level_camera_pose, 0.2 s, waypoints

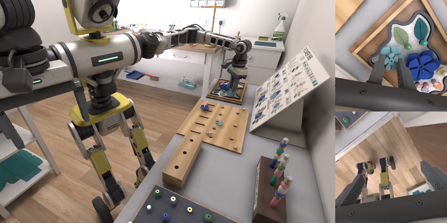R -227 220 272, 0 100 0, -73 0 -68, 110. L 340 407 825, -3 100 -1, -16 0 99, 23. Base. Camera 457, 0 56 83, 100 0 0
R443555318500600500427500432110 L585602456497600499484500599023 B500500500

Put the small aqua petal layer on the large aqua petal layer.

L585602456497600499484500599021
